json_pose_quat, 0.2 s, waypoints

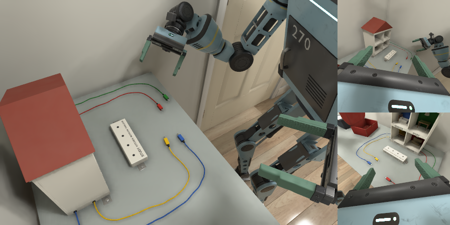R 516 -143 173, 49 75 -44, 87 -41 27, 110. L 379 299 333, 74 -65 -19, -66 -75 -2, 110. Base. Camera 599 468 651, -13 -64 -76, -98 17 2
{"right": {"position": [0.516, -0.143, 0.173], "rotation": [0.177, -0.677, -0.511, -0.498], "gripper": 0.110}, "left": {"position": [0.379, 0.299, 0.333], "rotation": [0.218, 0.717, -0.280, 0.599], "gripper": 0.110}, "base": [0.000, 0.000, 0.000]}

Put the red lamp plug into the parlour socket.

{"right": {"position": [0.525, -0.123, 0.143], "rotation": [0.200, -0.658, -0.575, -0.444]}}
